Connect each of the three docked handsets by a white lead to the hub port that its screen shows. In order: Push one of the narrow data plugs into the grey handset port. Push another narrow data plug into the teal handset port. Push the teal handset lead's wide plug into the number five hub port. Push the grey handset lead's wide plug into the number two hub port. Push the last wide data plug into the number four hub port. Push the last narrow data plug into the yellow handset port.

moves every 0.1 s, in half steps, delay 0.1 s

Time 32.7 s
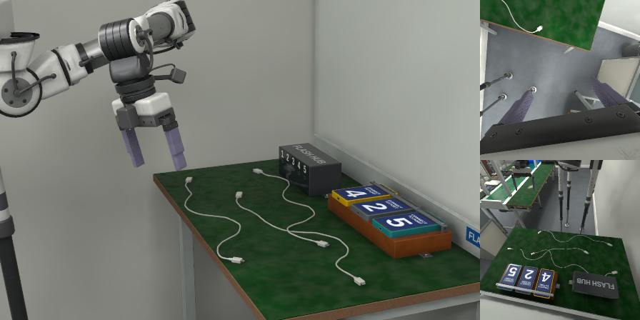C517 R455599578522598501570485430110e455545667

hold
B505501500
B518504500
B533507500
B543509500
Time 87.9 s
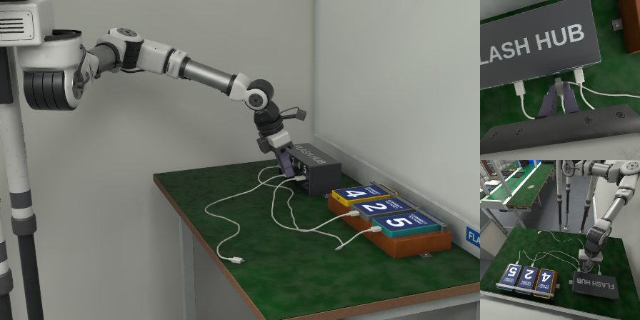C517 R524653728532594511532500405014e420568730

R510500502500500498500
R509500504
R511500505501500496500
hold
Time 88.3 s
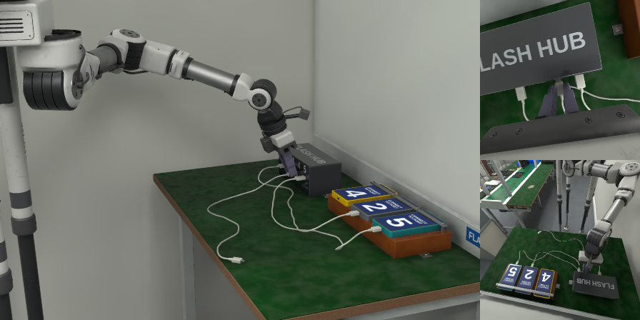C517 R526653728533594511532500405014e422569729

hold
hold
R515500506503500497500
R525502508
R527502509501500494500
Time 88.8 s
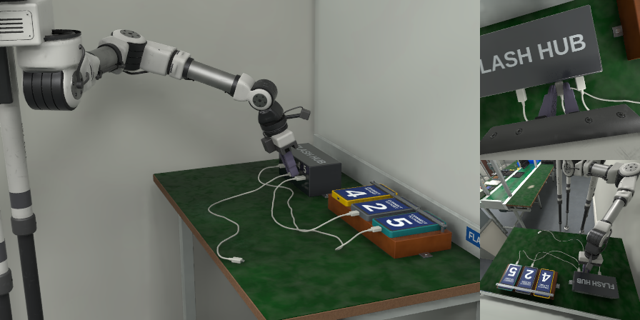C517 R527653729533594511532500405014e422569729

R527502509502500490500
R526502511
hold
hold
R515500506501500496500
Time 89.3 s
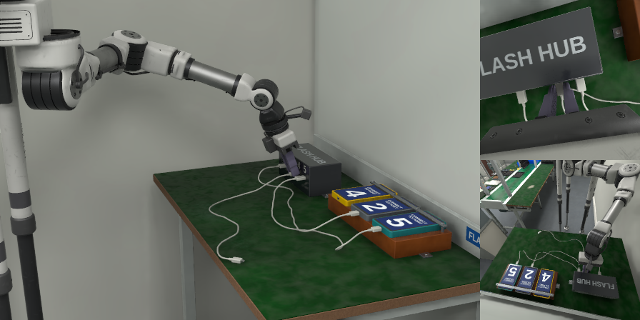C517 R527653729533594511532500405014e423569729

R504500501500500500500
R500500500500500500500
R496500499500500500500
R496500499
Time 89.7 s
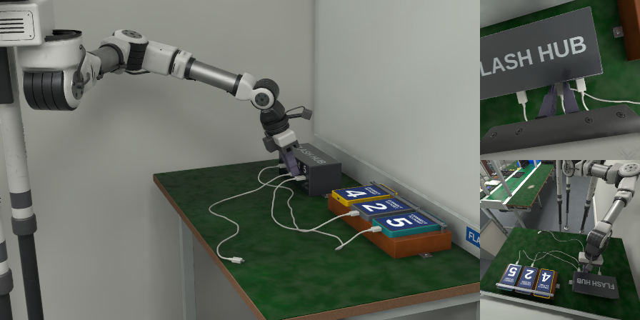C517 R527653729532594511531500405014e423569729

hold
hold
R496500499500500502510
R496500499500500502508
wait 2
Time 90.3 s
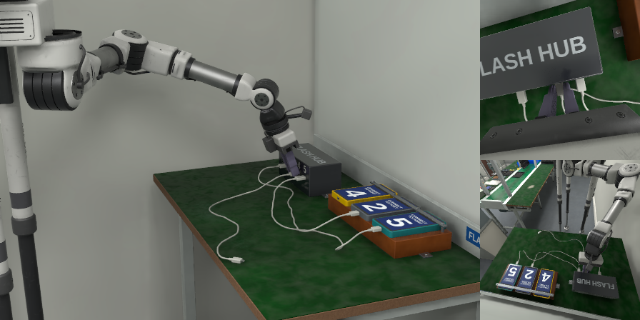C517 R527653729532594511531500405014e423569729

hold
hold
hold
hold
R498496500
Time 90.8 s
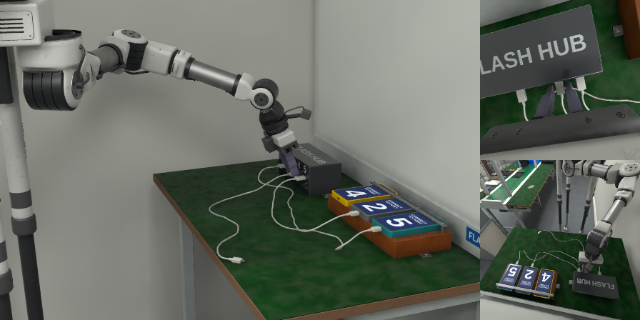C517 R526653729532594510532500405022e422569729

R495490497
R489480493
R484474488500502500497
R478474472500506500500
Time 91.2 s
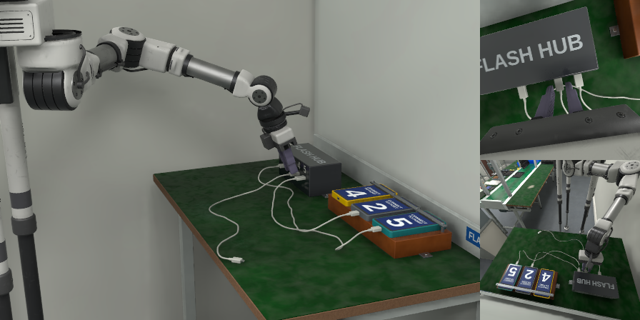C517 R525650728532594511531500405022e421567729

R471478450502510500500
R466486422504514501500
R460492404506518501500
R455498388506520501500
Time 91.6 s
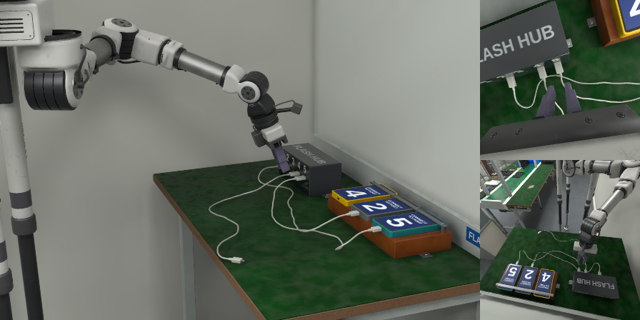C517 R519646715533594510524502403019e417562730

R454500384505520503500
R453502379505520503500
R453502379505518503500
R453502381506518501500
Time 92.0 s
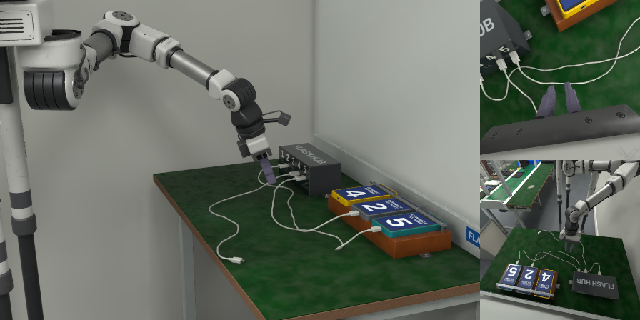C517 R509646690533594509509507401019e418557729

R455500382506520501500
R455502380505520503500
R455502380505520503500
R453502379508520502500
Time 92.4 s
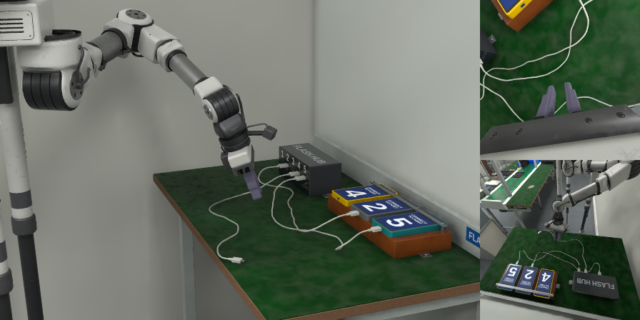C517 R500646665533594509495511401019e427556726

R453500381508520502500
R455500382503518503500e587506449
R458500387500520502500
R461504398496522501500
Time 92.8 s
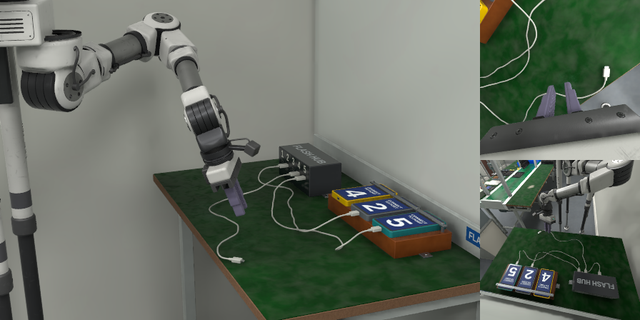C517 R491646640533594508481515403019e445558717

R468510412490522500500
R476516430484520500500
R482520448479518501500
R489520469483512504500
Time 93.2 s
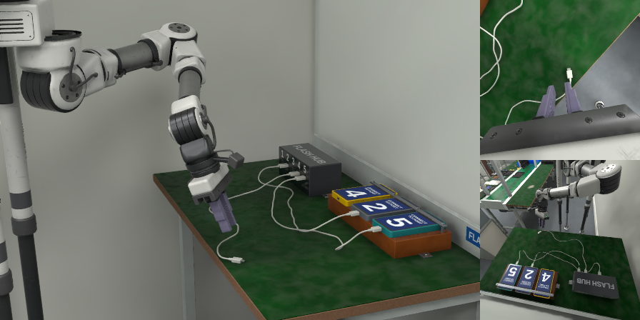C517 R484649621533594493465506407019e455565710

R496516485489508503500
R499510496
R500506500
hold
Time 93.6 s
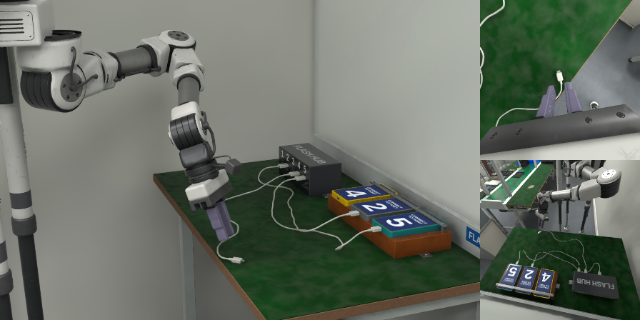C517 R484652619531594487461501408019e454568711

R500502500
hold
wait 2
R509510496
R516522494
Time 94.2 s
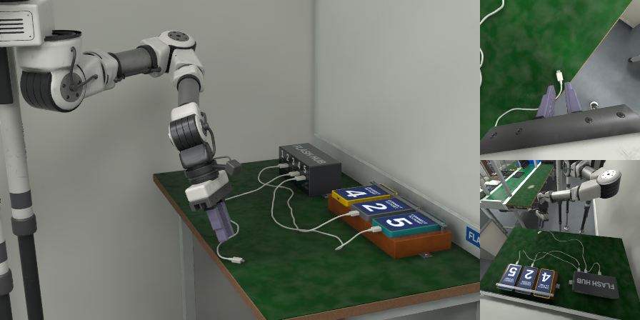C517 R484652619531594487461500408019e454568711

R519534490
R518540492498500500500
R512538495
R504532499
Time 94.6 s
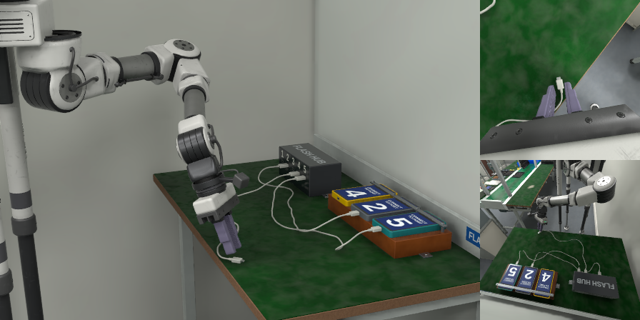C517 R488660617531594487461500408019e456573709

R500522500
R500512500
R500504500
hold
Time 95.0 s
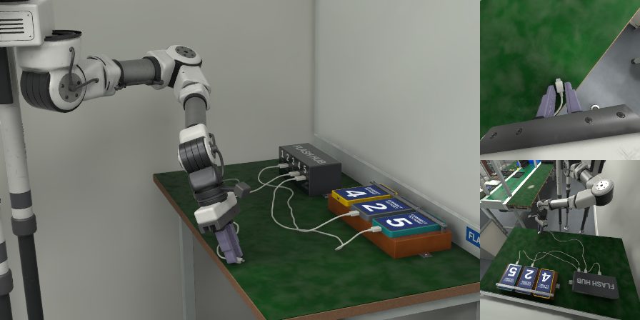C517 R488664617531594487461500408019e457577709

R500500500
R500500500500500500481
Re503494497
hold
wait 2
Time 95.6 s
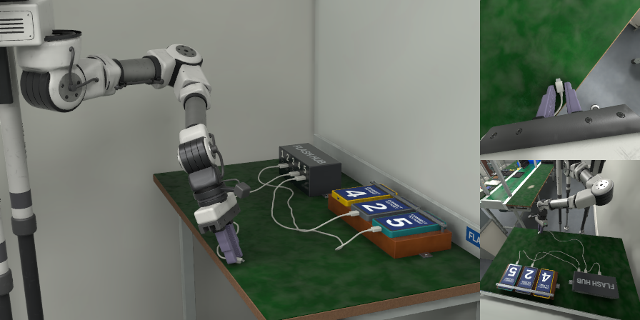C517 R488664617532594487461500408019e457576709

hold
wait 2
R500490500
R500478500
R501458502
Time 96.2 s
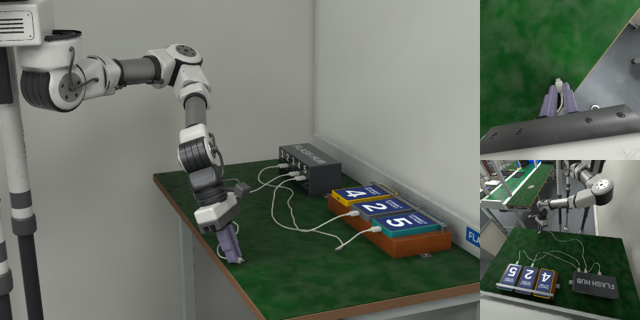C517 R488663617531594487461500408012e457576709

R506444508502498500500
R518440521504492499500
R532450539509484498500
R549466561509478498500
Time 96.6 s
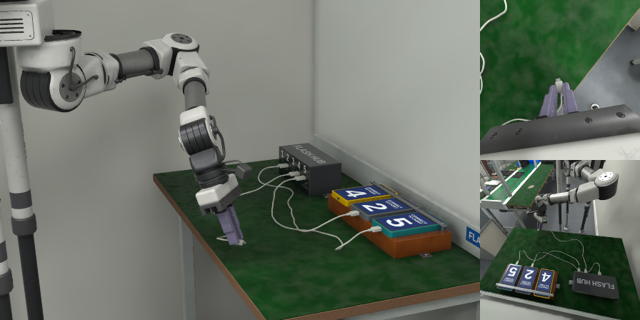C517 R489652619532594489464501407012e455568710

R563482577509472498500e474470521
R571492587502472499500e465482526
R577498591496472499500e460492529
R578500593492472500500
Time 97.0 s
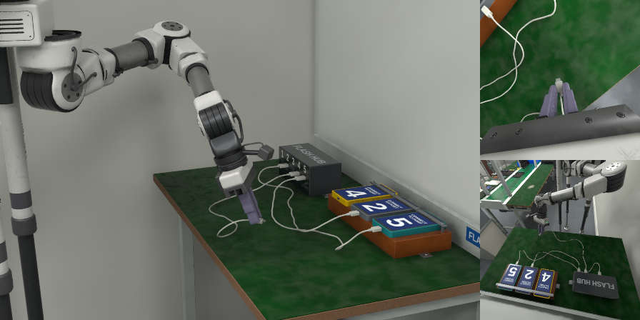C517 R501648635534594499481506402012e450562714

R578500593492474500500
R577500591492474500500
R575502588490474498500
R567506578490474498500
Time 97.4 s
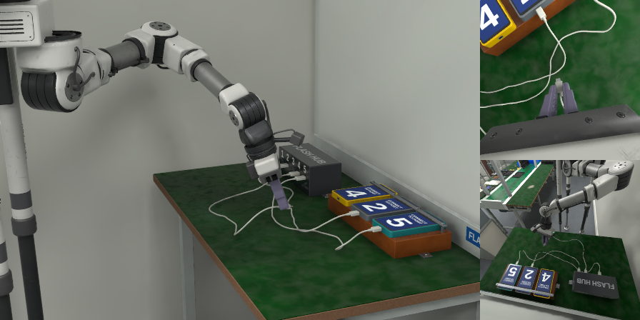C517 R518648654533594500501500400012e442563719

R556510567492472500500
R545516550498474500500
R536520538502476499500
R525518525506482499500
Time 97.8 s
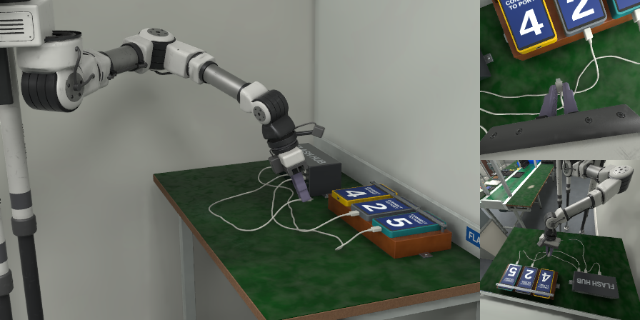C517 R530650669534594502521495402012e441567720

R519514517508486502500
R512508509508492502500
R509504504504496501500
R506500501
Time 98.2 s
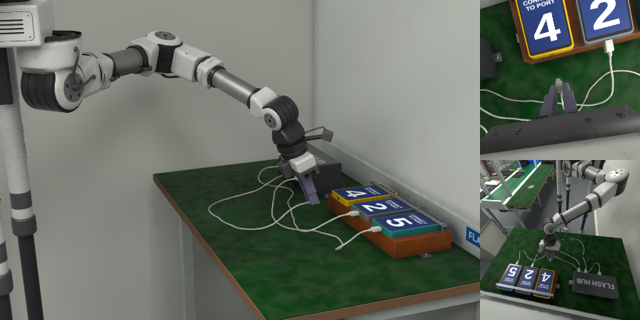C517 R534653673532594510531499405012e446569718

hold
hold
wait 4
R514500503
R527500509
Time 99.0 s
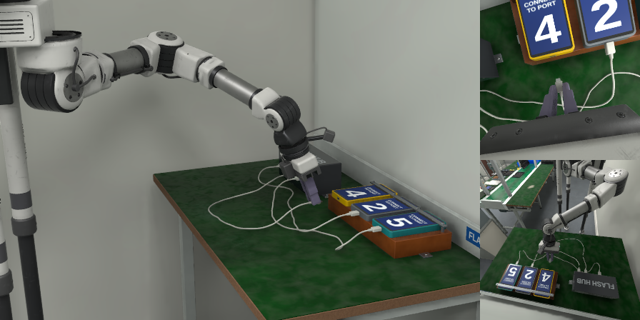C517 R535653673532594510531500405012e446569717

R534500510
R536500511
R533500510
R525500508
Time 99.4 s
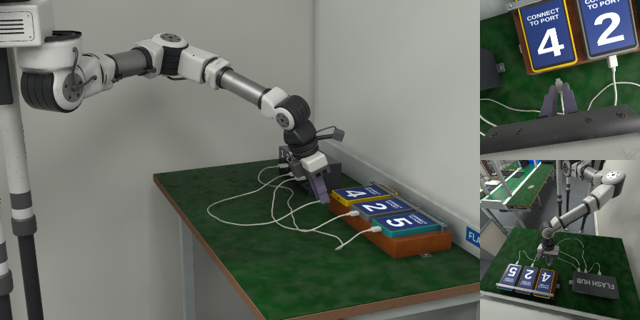C517 R541653676532594510531500405012e449570715

R517500506500498498500
R511500505
R509500504
R511500505502500499500
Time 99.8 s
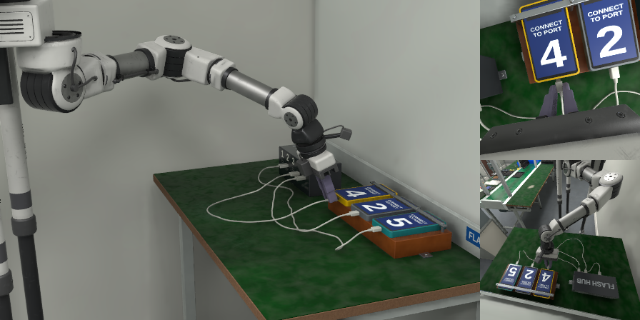C517 R545653677533594511532500405012e451571714

R511500505
R509500504501500496500
hold
hold
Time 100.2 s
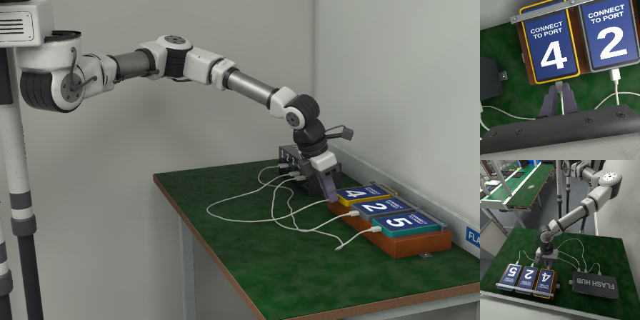C517 R546653677532594511532500405012e452571713

R515500506501500496500
R521502507501500494500
R523502508502500492500
R527502509502500490500
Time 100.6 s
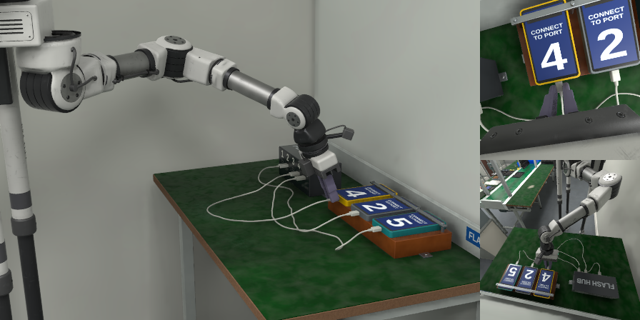C517 R546653677533594511532500405012e452571713

hold
hold
R515500506501500494500
R504500501500500500500
R500500500
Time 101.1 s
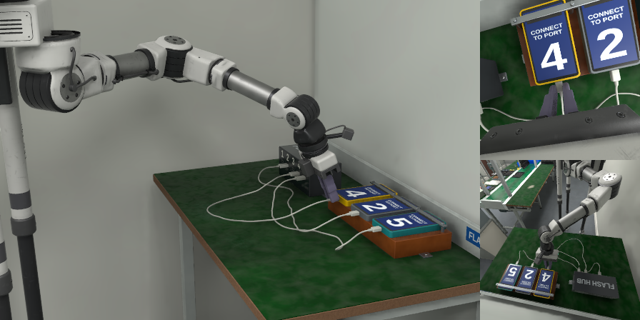C517 R546653677533594511532500405012e452571713

R496500499500500500500
hold
hold
R496500499500500502510
R496500499500500502508
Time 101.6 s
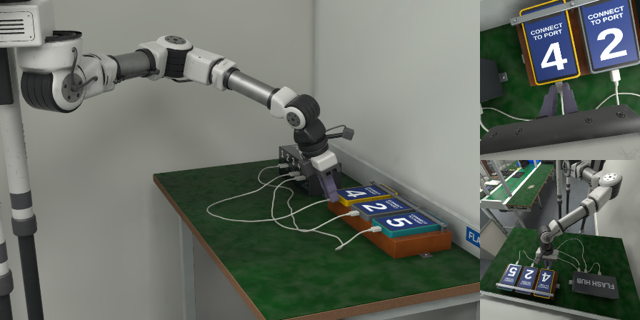C517 R546653677533594511532500405012e452571713

hold
hold
hold
hold
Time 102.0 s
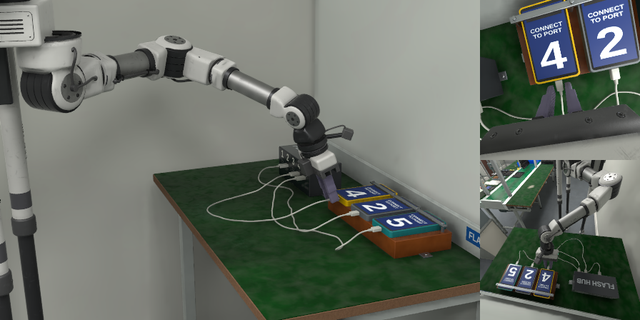C517 R546653677532594511532500405020e452571713

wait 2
R498494500500500500540
R494486499
R489474495
R481462493
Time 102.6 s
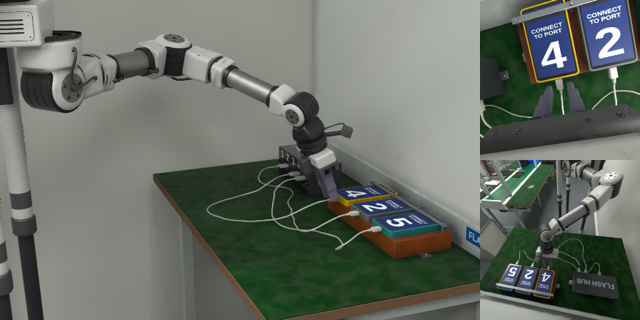C517 R545651677532594511532500405035e451570713

R464452489498500500500
R447446483
R426442476496500499500
R413442470496500499500
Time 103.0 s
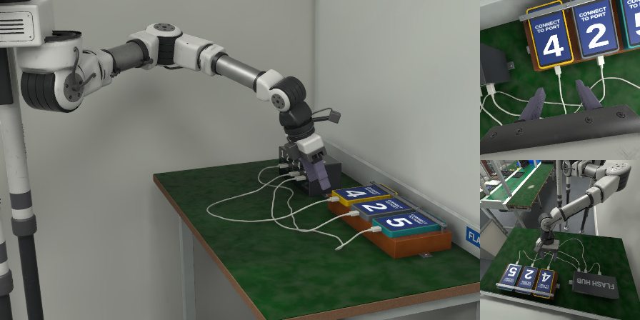C517 R536641674533594510532499405060e446564717

R412448472496500499500
R424458475
R447472483498502500500
R468482488
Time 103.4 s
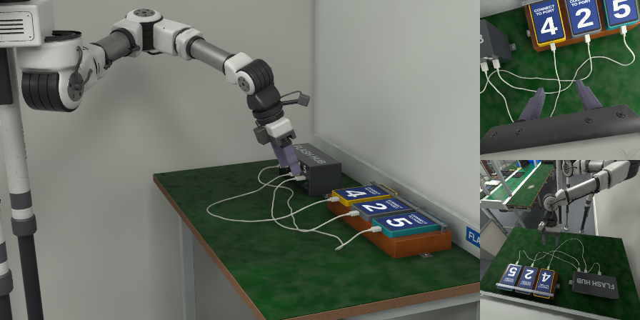C517 R519630668534594508532496405060e435555722

R485492494
hold
hold
hold
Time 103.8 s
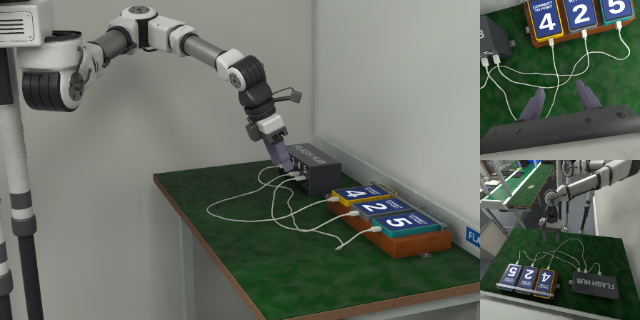C517 R516629667534594507531496405060e432554723

hold
hold
hold
hold
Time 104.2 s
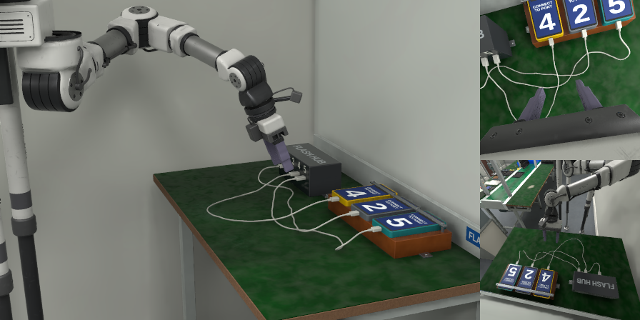C517 R516629667534594507531496405060e432554723

hold
hold
hold
hold
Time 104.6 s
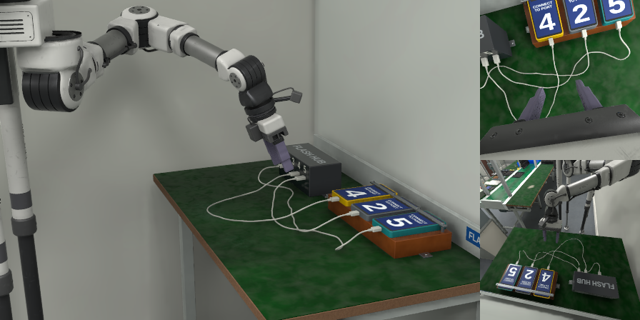C517 R516629667534594507531496405060e432554723

done
